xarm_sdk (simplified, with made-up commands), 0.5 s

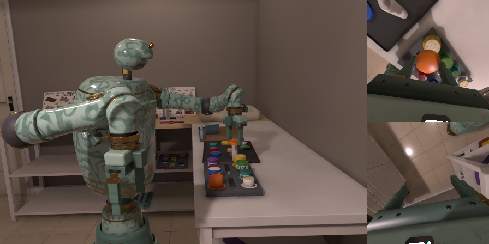R 341 -563 192, 1 -1 -100, -1 100 -1, 110. L 492 186 140, 0 1 -100, 76 -65 -1, 58. Base. Camera 655 -1161 490, -28 94 -19, 96 28 -4
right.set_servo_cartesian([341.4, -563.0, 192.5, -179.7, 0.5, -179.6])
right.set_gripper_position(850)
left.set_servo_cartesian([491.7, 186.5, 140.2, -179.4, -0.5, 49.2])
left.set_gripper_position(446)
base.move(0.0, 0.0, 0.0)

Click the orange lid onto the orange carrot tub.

right.set_servo_cartesian([341.3, -563.1, 192.4, -179.7, 0.5, -179.6])
left.set_servo_cartesian([472.2, 66.5, 127.7, -179.7, -0.5, 49.1])
left.set_gripper_position(369)
base.move(0.0, -0.1, 0.0)
